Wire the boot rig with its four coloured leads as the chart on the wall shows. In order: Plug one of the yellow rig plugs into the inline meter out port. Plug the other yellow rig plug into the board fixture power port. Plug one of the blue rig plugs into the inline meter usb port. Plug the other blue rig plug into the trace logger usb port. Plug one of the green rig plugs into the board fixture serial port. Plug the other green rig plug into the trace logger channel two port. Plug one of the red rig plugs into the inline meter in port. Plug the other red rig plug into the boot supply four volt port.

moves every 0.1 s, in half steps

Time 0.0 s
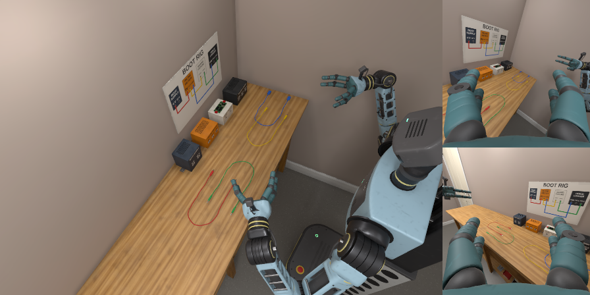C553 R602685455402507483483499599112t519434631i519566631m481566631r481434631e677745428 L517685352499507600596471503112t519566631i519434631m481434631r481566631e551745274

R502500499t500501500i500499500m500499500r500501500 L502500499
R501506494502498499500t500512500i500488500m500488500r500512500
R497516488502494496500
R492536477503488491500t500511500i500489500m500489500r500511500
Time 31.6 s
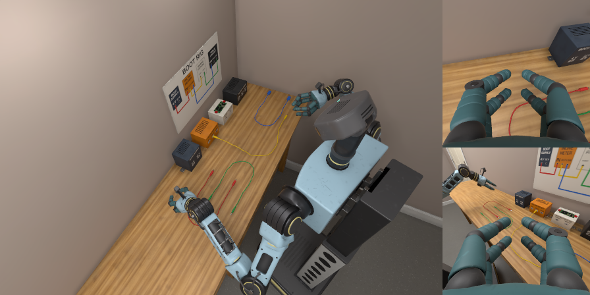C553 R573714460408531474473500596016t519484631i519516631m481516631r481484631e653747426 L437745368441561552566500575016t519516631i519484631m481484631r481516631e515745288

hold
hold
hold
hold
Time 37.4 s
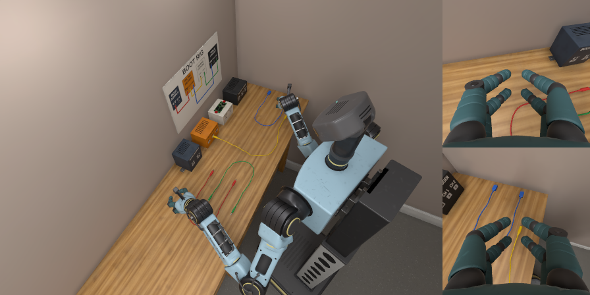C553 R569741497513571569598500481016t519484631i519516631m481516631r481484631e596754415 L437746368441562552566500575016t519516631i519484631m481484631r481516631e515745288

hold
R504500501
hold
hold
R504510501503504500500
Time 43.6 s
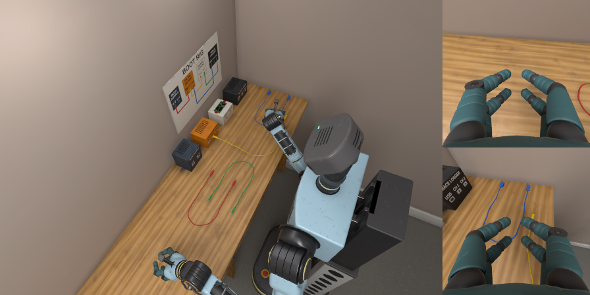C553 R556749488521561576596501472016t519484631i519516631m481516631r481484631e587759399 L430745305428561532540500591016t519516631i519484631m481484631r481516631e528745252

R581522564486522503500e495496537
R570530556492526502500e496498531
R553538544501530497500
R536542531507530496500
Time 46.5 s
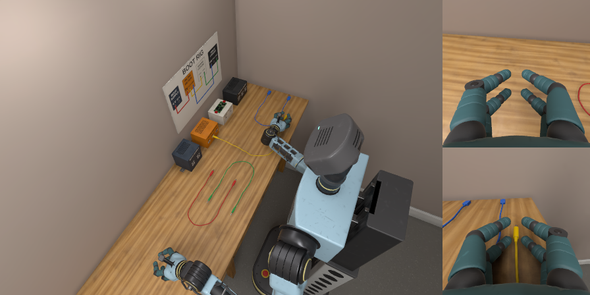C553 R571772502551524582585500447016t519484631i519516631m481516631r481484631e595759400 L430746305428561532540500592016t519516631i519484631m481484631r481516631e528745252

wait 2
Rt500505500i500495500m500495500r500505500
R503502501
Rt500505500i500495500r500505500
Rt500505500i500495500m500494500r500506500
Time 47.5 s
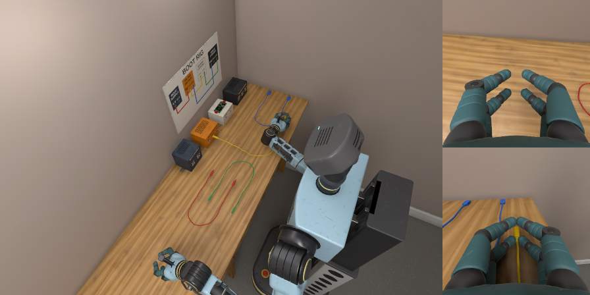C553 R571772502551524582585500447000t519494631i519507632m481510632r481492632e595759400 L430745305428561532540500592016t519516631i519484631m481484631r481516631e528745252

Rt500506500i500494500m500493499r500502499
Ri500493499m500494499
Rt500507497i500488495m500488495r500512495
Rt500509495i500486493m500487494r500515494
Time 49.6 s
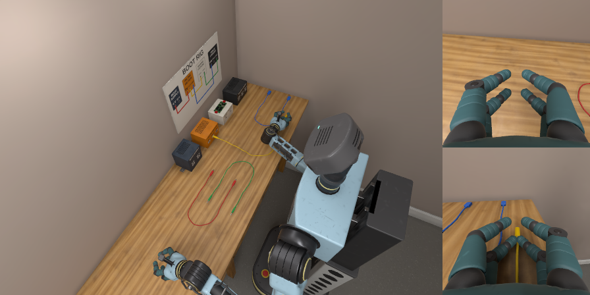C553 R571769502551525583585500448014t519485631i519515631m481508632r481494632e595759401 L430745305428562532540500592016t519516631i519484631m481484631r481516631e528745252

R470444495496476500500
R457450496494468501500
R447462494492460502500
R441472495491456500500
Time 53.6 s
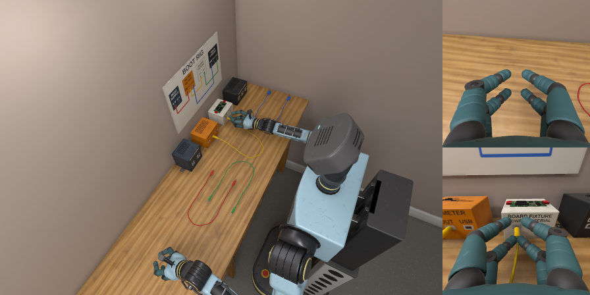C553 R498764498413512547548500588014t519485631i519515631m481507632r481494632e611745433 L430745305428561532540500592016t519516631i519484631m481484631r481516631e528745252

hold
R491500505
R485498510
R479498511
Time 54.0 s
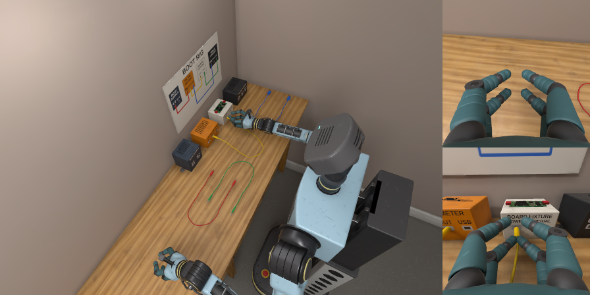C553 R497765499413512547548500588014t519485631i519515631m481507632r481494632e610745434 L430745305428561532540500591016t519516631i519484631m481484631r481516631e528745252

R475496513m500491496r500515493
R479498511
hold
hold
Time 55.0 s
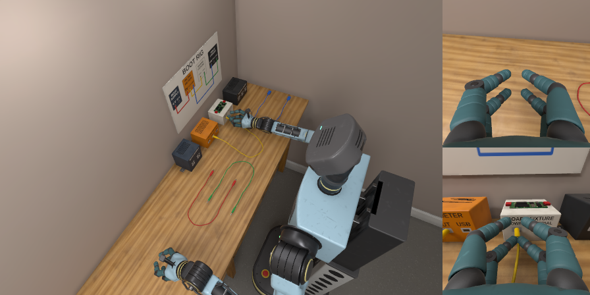C553 R496764499413513547548500588014t519485631i519515631m481508631r481495632e608745435 L431745305428561532540500592016t519516631i519484631m481484631r481516631e528745252

R504500498
R505500497
R505500497
hold
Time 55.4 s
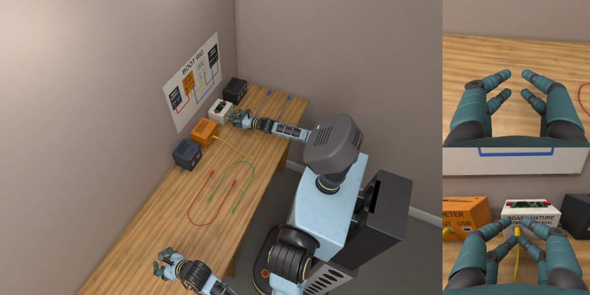C553 R496764499413512547548500588014t519485631i519515631m481509631r481496632e609745434 L430746305428562532540500592016t519516631i519484631m481484631r481516631e528745252

hold
hold
hold
Rt500499500i500501500m500508499r500486498
Rm500510499r500484498
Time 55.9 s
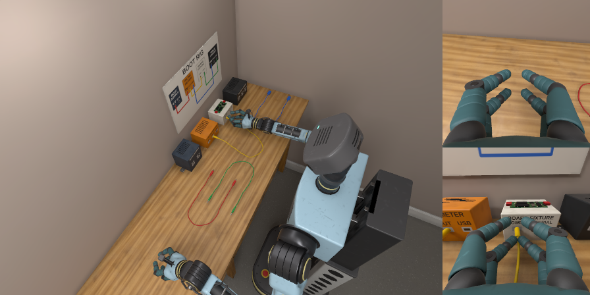C553 R496764499413512547548500588015t519485631i519516631m481512631r481492631e609745434 L430745305428562532540500592016t519516631i519484631m481484631r481516631e528745252

Rm500510499r500483498
R502498499m500504500r500493500
Rm500500501r500500501
Rm500498500r500503501
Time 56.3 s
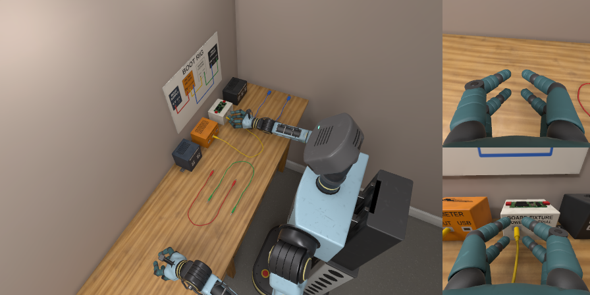C553 R497764499413512547548500588016t519484631i519516631m481518631r481481631e610745434 L430745305428562532540500592016t519516631i519484631m481484631r481516631e528745252

R500498500
Rr500502500
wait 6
R506490495
R514482493
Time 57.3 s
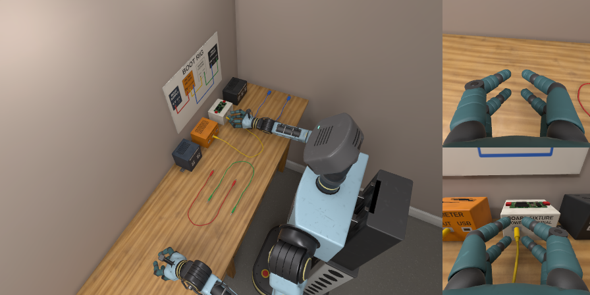C553 R497764499413512547548500588016t519484631i519516631m481517631r481484631e610745434 L430745305428562532540500592016t519516631i519484631m481484631r481516631e528745252

R523470488497500495500
R530460484494500489500
R534454482490500481500
R532454483485500472500e551426554
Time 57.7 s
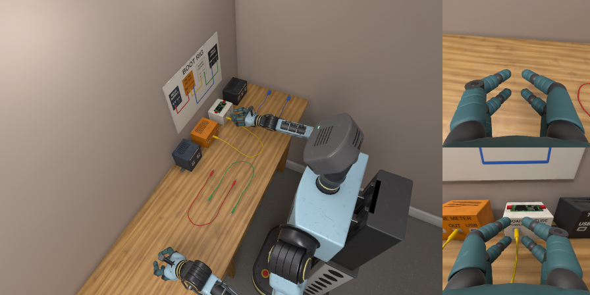C553 R501758497414519547548500588016t519484631i519516631m481517631r481484631e617741436 L430745305428561532540500592016t519516631i519484631m481484631r481516631e528745252

R526458484482500466500e541406569
R522464486480500463500e526394575
R519468488479500461500
R519470488479498461500
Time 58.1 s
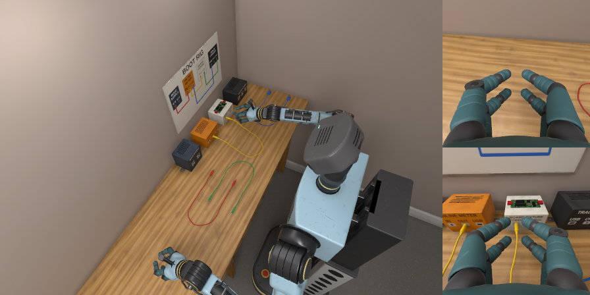C553 R506752494420542544548500588016t519484631i519516631m481517631r481484631e623724448 L430745305428561532540500592016t519516631i519484631m481484631r481516631e529745252

R519470488480498463500
R517472489481500465500
R513478491485500472500
R511484494490500481500
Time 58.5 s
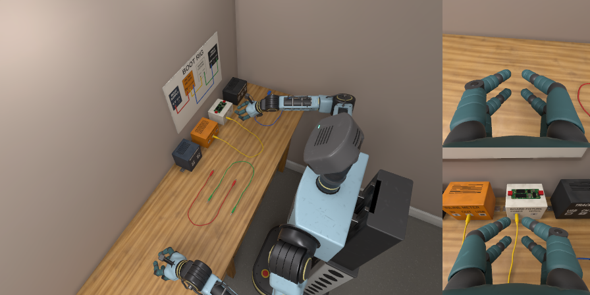C553 R508748492432562538548500588016t519484631i519516631m481517631r481484631e621708456 L430745305428561532540500592016t519516631i519484631m481484631r481516631e529745252

R507490496494500489500
hold
hold
hold
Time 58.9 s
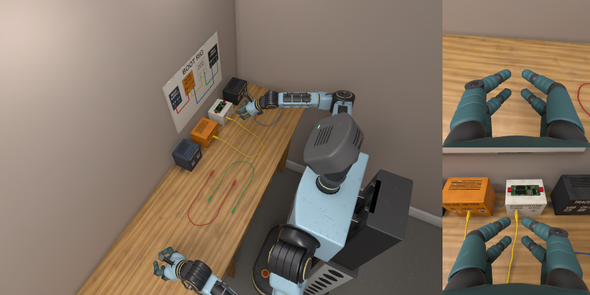C553 R509747492435567536548500588016t519484631i519516631m481517631r481484631e620706457 L430745305428561532540500592016t519516631i519484631m481484631r481516631e529745252

B500499500
B504491500
B510478500
B515466500
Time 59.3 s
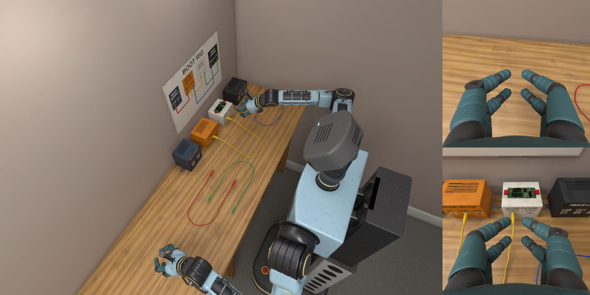C553 R510746497435566536548499588016t519484631i519516631m481517631r481484631e621706462 L431746310428561532540499591016t519516631i519484631m481484631r481516631e529745257

B517462500
B515467500
B509481500
hold
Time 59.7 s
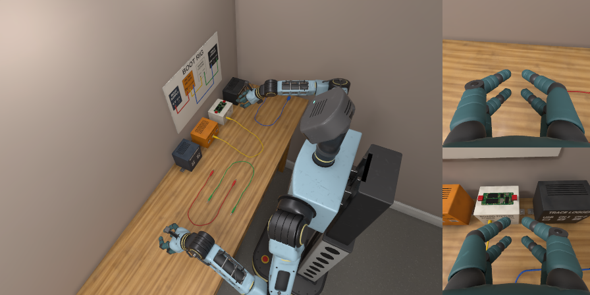C553 R511748514435567535548500588016t519484631i519516631m481517631r481484631e622706477 L432745327428562531540501592016t519516631i519484631m481484631r481516631e530745271

hold
hold
hold
hold
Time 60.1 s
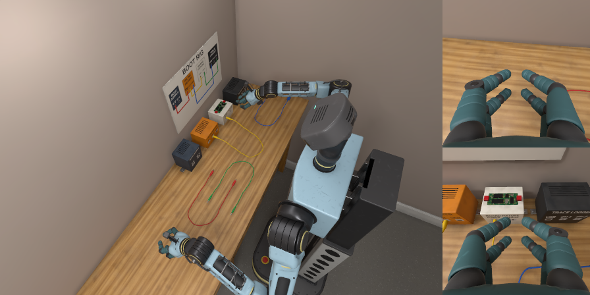C553 R511747511435567536548499588016t519484631i519516631m481517631r481484631e622706476 L432745324428561532540500592016t519516631i519484631m481484631r481516631e530745271

hold
hold
hold
hold
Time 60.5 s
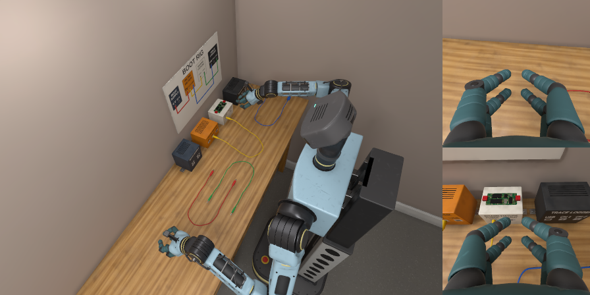C553 R511747511435567536548500588016t519484631i519516631m481517631r481484631e622706476 L432745324428561532540500592016t519516631i519484631m481484631r481516631e530745271

hold
hold
R507498505500506500500t500499500i500501500m500501500r500499500
R515498512500512500500
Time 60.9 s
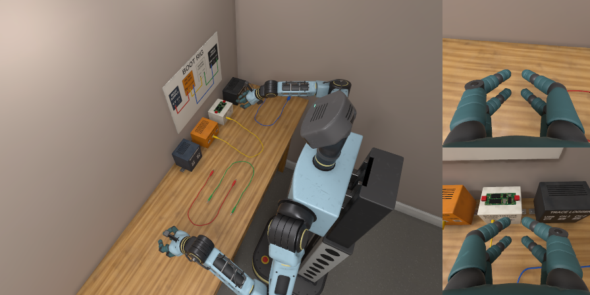C553 R511747512435567537550500587017t519484631i519517631m481517631r481484631e622706476 L432745324428562532540500592016t519516631i519484631m481484631r481516631e530745271

R528500524500522500500
R538502534498532501500
R546502544497538499500
R548502547499542498500
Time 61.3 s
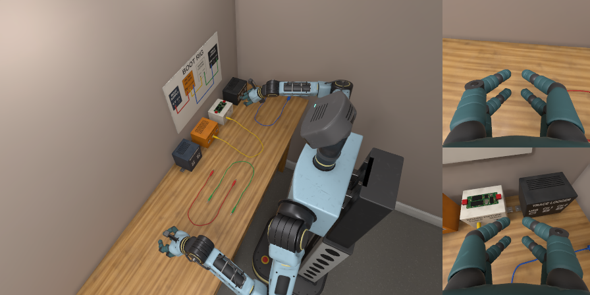C553 R518747519443567548565501576018t519483631i519517631m481517631r481483631e623707475 L432745324428561532540500592016t519516631i519484631m481484631r481516631e530745271

R550502548499544498500e503510496
R552502547499544498500
R552502547499544498500
R550502548499544498500
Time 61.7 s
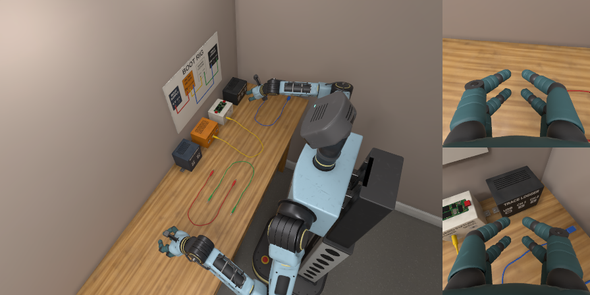C553 R527748528459568560583501556018t519483631i519517631m481517631r481483631e624709475 L432745324428561532540500592016t519516631i519484631m481484631r481516631e530745271

R551502550499544498500
R550502548499544498500e486534494
R552502547499544498500e479546491
R549504546500544500500e474554489
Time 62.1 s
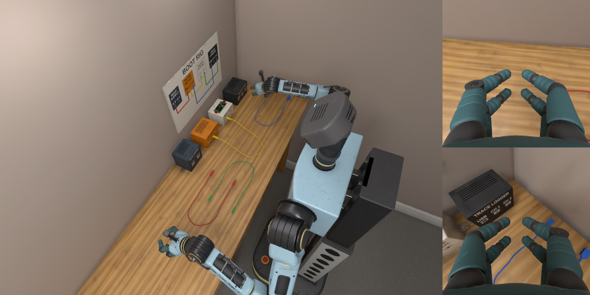C553 R536749537476569568595501532018t519483631i519517631m481517631r481483631e622714474 L432745324428562532540500592016t519516631i519484631m481484631r481516631e530745271

R549506546500546500500e468552490
R548508545502546499500e460554489
R546508544502544499500e455552488
R545512542504544498500e451550488
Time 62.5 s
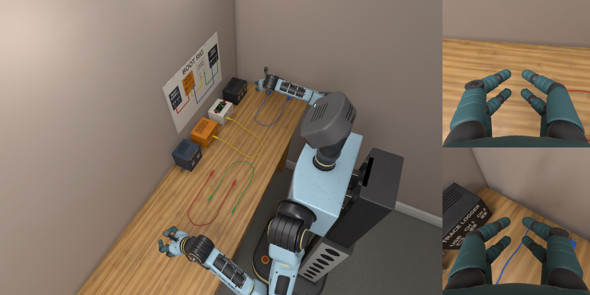C553 R545750546496569572600501505018t519483631i519517631m481517631r481483631e616723472 L432745324428562532540500592016t519516631i519484631m481484631r481516631e530745271

R541518539505544497500e448546487
R535526536508542498500e442544485
R527532529512540496500e441542482
R518538522516536496500e441540479
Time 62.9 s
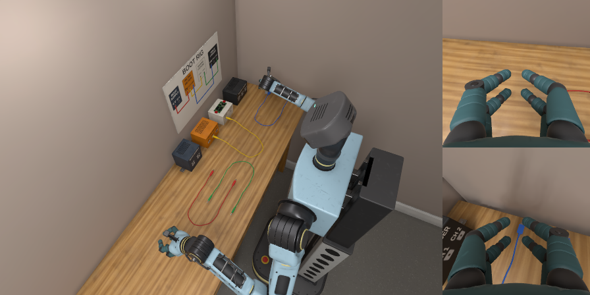C553 R552755552516566574598500479018t519483631i519517631m481517631r481483631e606731469 L432745324428562532540500592016t519516631i519484631m481484631r481516631e530745271

R509534513516528496500e451534480
R503526505512518498500e462526484
R501514502508510498500
R502506499
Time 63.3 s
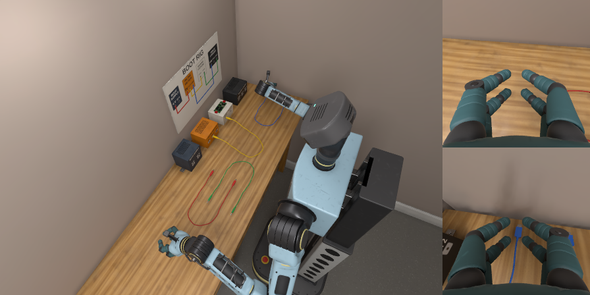C553 R553760554525560576595500468018t519483631i519517631m481517631r481483631e600736466 L432745324428562532540500592016t519516631i519484631m481484631r481516631e530745271

hold
hold
hold
R498492492i500499500m500499500r500501500
R493486483500498500500t500504499i500494498m500494498r500507498e495510491
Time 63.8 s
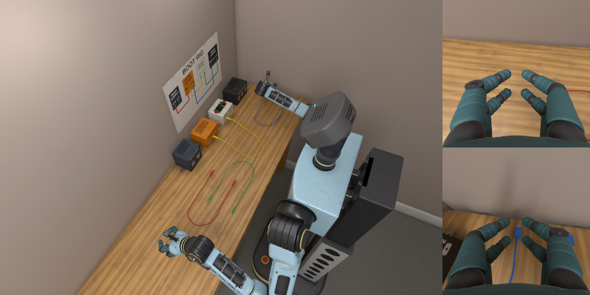C553 R553760554525560576595500468018t519483631i519517631m481517631r481483631e599736466 L432745324428562532540500592016t519516631i519484631m481484631r481516631e530745271

R487476466500494500500t500501500i500499500m500499500r500501500e491524478
R481472451500490500500t500505498i500492497m500492497r500508497e489534467
R474472437500484500500t500499501i500502501m500501501r500498501e498532467
R467476425500478500500m500502501e512526471
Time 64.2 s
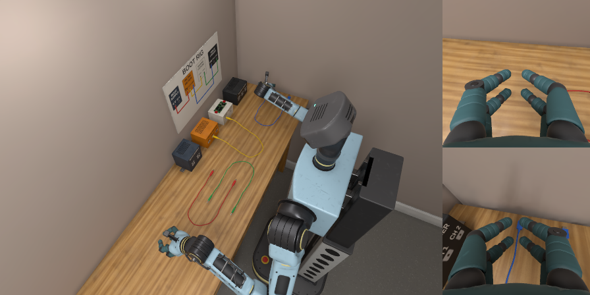C553 R549755546521560577597500474009t519486630i519512629m481512629r481488630e599741461 L432745324428562532540500592016t519516631i519484631m481484631r481516631e530745271

R461480417500474500500e521520475
R456484412500470500500t500499500e524516476
R452488408499466498500e522514477
R449490403497464499500r500499500e521514480
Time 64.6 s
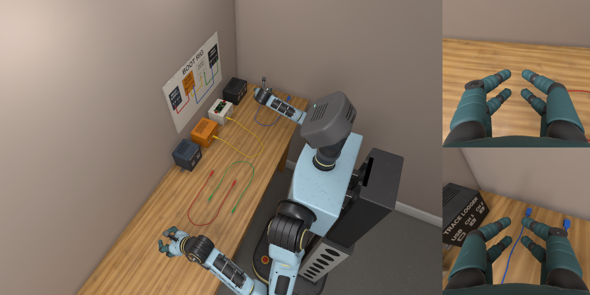C553 R541752531507560580600500492015t519484631i519516631m481516631r481485631e603744456 L432745324428562532540500592016t519516631i519484631m481484631r481516631e530745271

R447490399497462499500e519512481
R447490399498462501500e518510482
R446490397500460500500e514508484
R445490396500460500500e509508486
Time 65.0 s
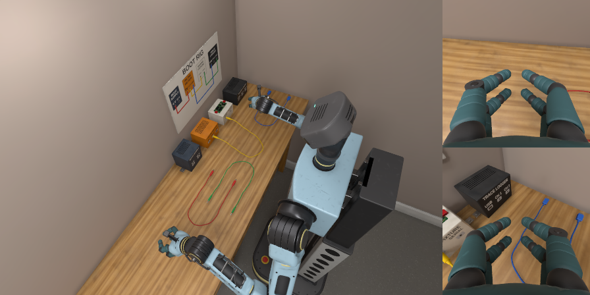C553 R531750513488560579599500515015t519484631i519516631m481516631r481484631e606746453 L432745324428562532540500592016t519516631i519484631m481484631r481516631e530745271

R443490392498458501500e505508488
R441490389498458501500e500506491
R440490387497456499500e494506492
R439492385497454499500e487506493
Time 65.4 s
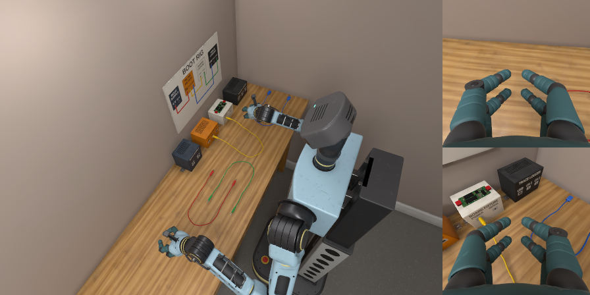C553 R520749494469561573592500539016t519484631i519516631m481516631r481484631e606748451 L432745324428562532540500592016t519516631i519484631m481484631r481516631e530745271

R438492386498454501500e483506493
R438490386498454501500e477508494
R439490385498454501500e472508494
R440492387498454501500e467508493
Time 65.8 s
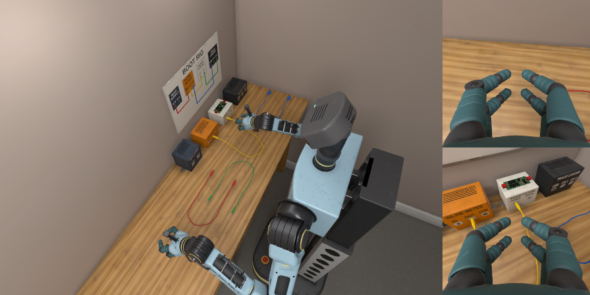C553 R508747473450561562578500563016t519484631i519516631m481516631r481484631e602749450 L432745324428562532540500592016t519516631i519484631m481484631r481516631e530745271

R442492390498456501500e462506493
R446492397498460501500e461506491
R456492417500466500500
R468494440500476500500
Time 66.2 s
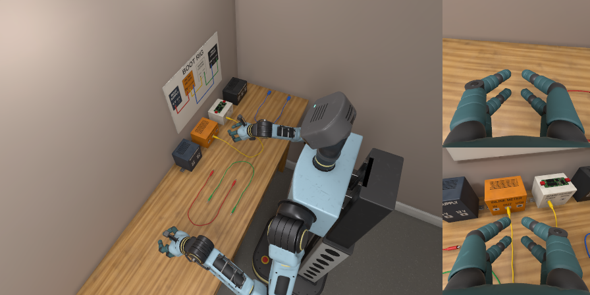C553 R498745455437561548561500580016t519484631i519516631m481516631r481484631e596750448 L431745324428562532540500592016t519516631i519484631m481484631r481516631e530745271

R482498466498486501500
R494500485
hold
R502500499500498500500
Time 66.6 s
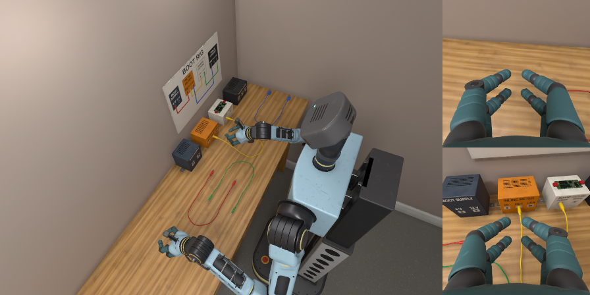C553 R496745450434561544556500583016t519484631i519516631m481516631r481484631e594751447 L431745324428562532540500592016t519516631i519484631m481484631r481516631e530745271

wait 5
R503500501
hold
hold
L504498512
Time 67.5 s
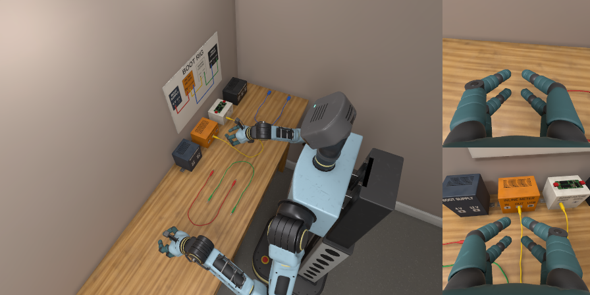C553 R496745450434562543555500583016t519484631i519516631m481516631r481484631e594751448 L431745324428562532540500592016t519516631i519484631m481484631r481516631e530745271

L508498528
L514498552
L517498570
L517498584
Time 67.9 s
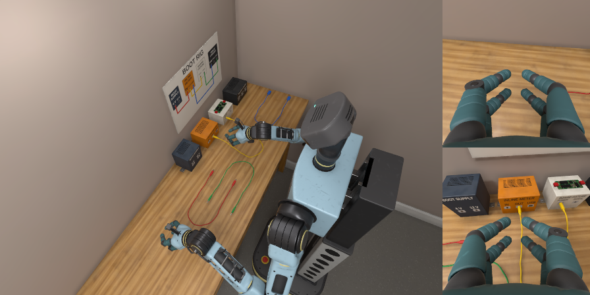C553 R496745450434562544555500583016t519484631i519516631m481516631r481484631e594751448 L433745332428562532540500592016t519516631i519484631m481484631r481516631e527747274

L517498584
L516498569
L513498550500500500500e478506523
L508500528
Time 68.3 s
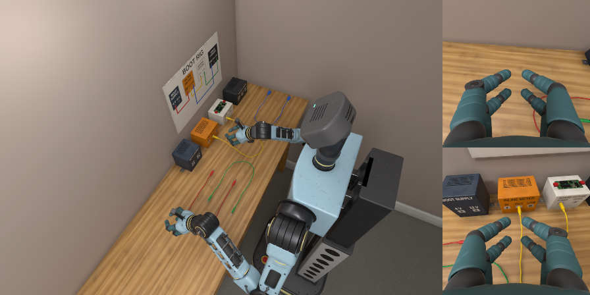C553 R496745451434562544555500583016t519484631i519516631m481516631r481484631e594751448 L435745345428562531540500592016t519516631i519484631m481484631r481516631e522749280

hold
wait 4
L503498501
hold
hold
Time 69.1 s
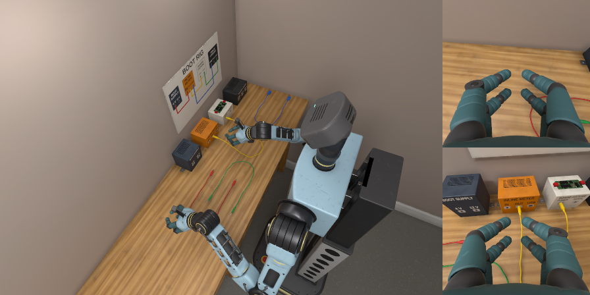C553 R496745451434562543555500583016t519484631i519516631m481516631r481484631e594751448 L436746346428562531540500592016t519516631i519484631m481484631r481516631e521749281

hold
B500497496
B500489483
L504496503 B500478465
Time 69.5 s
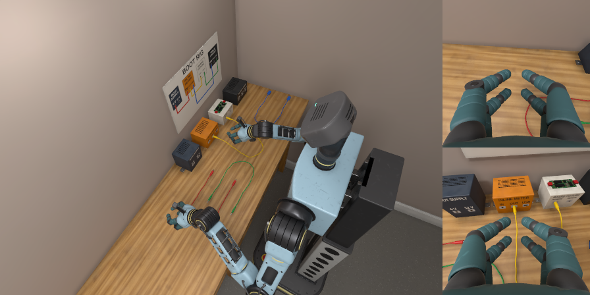C553 R500745455436561546558499581016t519484631i519516631m481516631r481484631e597751449 L436746353429562534543499590016t519516631i519484631m481484631r481516631e521749284

B499467450
L508494509 B499461441
R508500504 B499459438
B499461440
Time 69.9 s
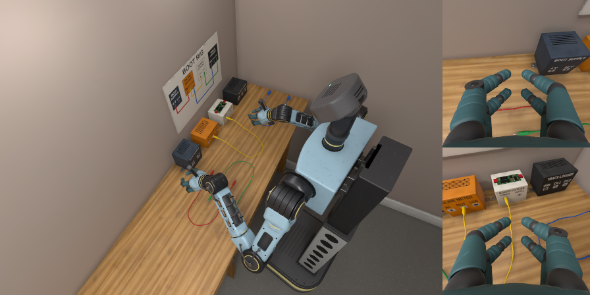C553 R530746484445562556572500570016t519484631i519516631m481516631r481484631e622750459 L449745396436562546559500581016t519516631i519484631m481484631r481516631e518749309

B499466448
B499475462
B500487479
B501494489
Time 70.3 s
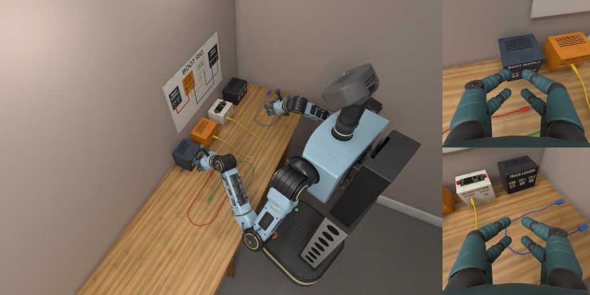C553 R548746497451561562578501562016t519484631i519516631m481516631r481484631e640751463 L459745417441562552566500575016t519516631i519484631m481484631r481516631e519749327

B504490483
B507480467
B509470451
B511463441
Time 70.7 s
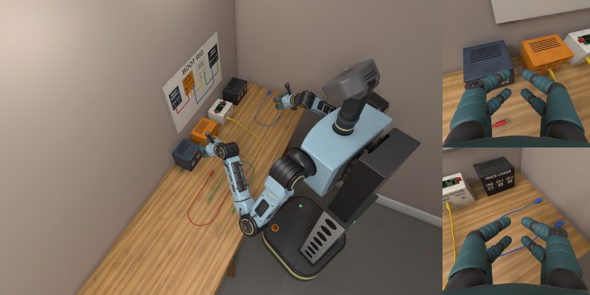C553 R566745511459562567585500553016t519484631i519516631m481516631r481484631e652750466 L468746441448562559575500566016t519516631i519484631m481484631r481516631e518749342

B512461437
B511463439
B509468447
B507476461
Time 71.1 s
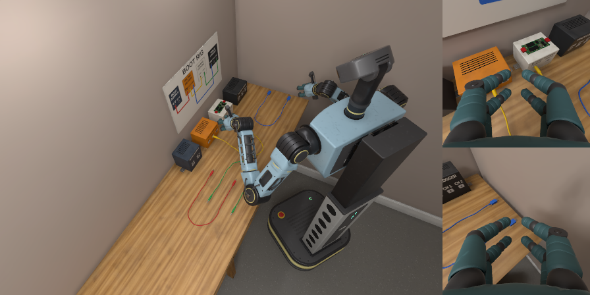C553 R599746529471562573593500537016t519484631i519516631m481516631r481484631e676751469 L490745477458562567585500553016t519516631i519484631m481484631r481516631e522749372

B504487478
hold
hold
hold
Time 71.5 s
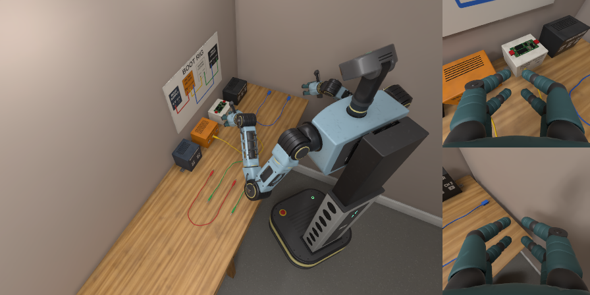C553 R603745529472561574594500535016t519484631i519516631m481516631r481484631e681751469 L493745481460562568586500551016t519516631i519484631m481484631r481516631e524749378

hold
hold
hold
hold
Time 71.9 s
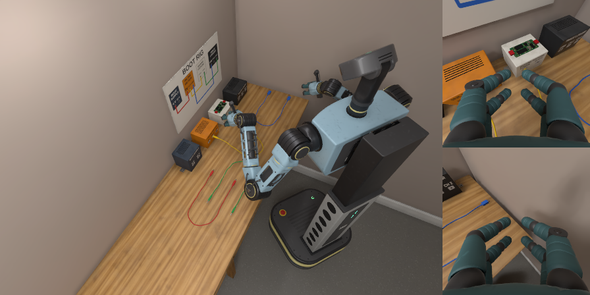C553 R603745530472562574594500535016t519484631i519516631m481516631r481484631e681751469 L493745481460562568586500551016t519516631i519484631m481484631r481516631e524749378

hold
L511500510500504500500t500501500i500499500m500499500r500501500
L524500528498510499500
L543502552497516501500
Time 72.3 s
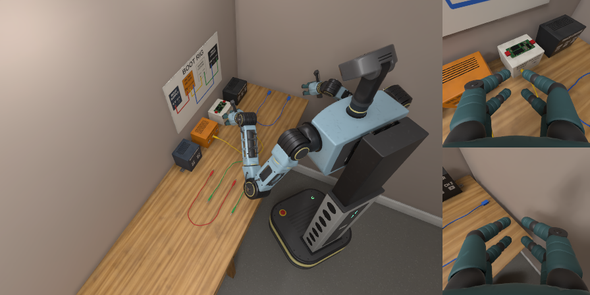C553 R603745530472562574594500535016t519484631i519516631m481516631r481484631e681751469 L496746484463562569588500548017t519517631i519483631m481483631r481517631e523749379

L559504571496524500500
L571502586496530500500
L579502594496532498500
L584502597496534498500e495494587
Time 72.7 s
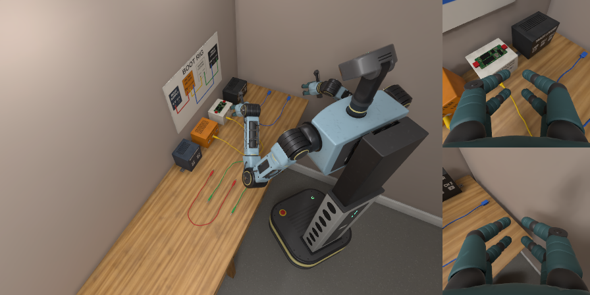C553 R603745530473562574594500535016t519484631i519516631m481516631r481484631e681751469 L508747500475564572595501532018t519517631i519483631m481483631r481517631e522750392

L584504597496534498500e499490589
L582504596496534498500
L581504598496534498500
L582504596496534498500
